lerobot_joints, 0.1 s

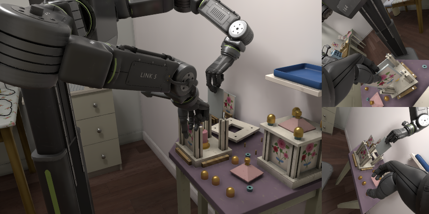R joints 98 81 -123 131 87 -35 -21, 367 -219 220, 0 0 -100, 43 90 0, 33, tips 13 16 105, 20 62 105, 5 62 105, -8 34 56, -17 33 50. L joints 99 19 -122 79 143 -72 -112, 464 53 238, 3 1 -100, 87 49 3, 0, tips 13 -33 106, 21 -45 106, 5 -46 106, -8 -35 50, -18 -33 46. Torso joints 847. Base. Camera 352 -877 555, -8 92 -37, 100 6 -6
{"right_j1.pos": 97.9, "right_j2.pos": 80.9, "right_j3.pos": -122.5, "right_j4.pos": 130.7, "right_j5.pos": 87.4, "right_j6.pos": -34.8, "right_j7.pos": -21.2, "right_grip.pos": 41, "right_thumb_x.pos": 12.6, "right_thumb_y.pos": 16.3, "right_thumb_z.pos": 104.6, "right_index_x.pos": 20.0, "right_index_y.pos": 61.8, "right_index_z.pos": 105.5, "right_middle_x.pos": 5.3, "right_middle_y.pos": 61.6, "right_middle_z.pos": 104.9, "right_ring_x.pos": -8.0, "right_ring_y.pos": 34.1, "right_ring_z.pos": 55.8, "right_little_x.pos": -17.5, "right_little_y.pos": 33.2, "right_little_z.pos": 50.1, "left_j1.pos": 99.4, "left_j2.pos": 18.8, "left_j3.pos": -122.1, "left_j4.pos": 78.8, "left_j5.pos": 142.9, "left_j6.pos": -72.4, "left_j7.pos": -111.6, "left_grip.pos": 0, "left_thumb_x.pos": 13.0, "left_thumb_y.pos": -32.8, "left_thumb_z.pos": 105.7, "left_index_x.pos": 21.0, "left_index_y.pos": -45.2, "left_index_z.pos": 105.7, "left_middle_x.pos": 5.4, "left_middle_y.pos": -45.6, "left_middle_z.pos": 105.5, "left_ring_x.pos": -7.9, "left_ring_y.pos": -34.6, "left_ring_z.pos": 50.4, "left_little_x.pos": -17.8, "left_little_y.pos": -33.3, "left_little_z.pos": 46.0, "t1.pos": 846.8, "forward.pos": 0.0, "left.pos": 0.0, "turn_left.pos": 0.0}

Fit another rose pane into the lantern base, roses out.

{"right_j1.pos": 97.8, "right_j2.pos": 80.9, "right_j3.pos": -122.6, "right_j4.pos": 130.6, "right_j5.pos": 87.4, "right_j6.pos": -34.7, "right_j7.pos": -21.2, "right_grip.pos": 40, "right_thumb_x.pos": 12.6, "right_thumb_y.pos": 16.4, "right_thumb_z.pos": 104.6, "right_index_x.pos": 20.0, "right_index_y.pos": 61.6, "right_index_z.pos": 105.4, "right_middle_x.pos": 5.3, "right_middle_y.pos": 61.5, "right_middle_z.pos": 104.9, "right_ring_x.pos": -8.0, "right_ring_y.pos": 34.1, "right_ring_z.pos": 55.8, "right_little_x.pos": -17.3, "right_little_y.pos": 33.2, "right_little_z.pos": 50.2, "left_j1.pos": 96.3, "left_j2.pos": 17.6, "left_j3.pos": -123.7, "left_j4.pos": 76.6, "left_j5.pos": 142.3, "left_j6.pos": -70.3, "left_j7.pos": -113.7, "left_grip.pos": 0, "left_thumb_x.pos": 14.0, "left_thumb_y.pos": -42.8, "left_thumb_z.pos": 102.7, "left_index_x.pos": 19.7, "left_index_y.pos": -40.7, "left_index_z.pos": 104.0, "left_middle_x.pos": 5.4, "left_middle_y.pos": -41.6, "left_middle_z.pos": 104.5, "left_ring_x.pos": -7.9, "left_ring_y.pos": -34.7, "left_ring_z.pos": 50.1, "left_little_x.pos": -17.6, "left_little_y.pos": -33.3, "left_little_z.pos": 46.0, "t1.pos": 847.3, "forward.pos": 0.1, "left.pos": 0.1, "turn_left.pos": 0.0}
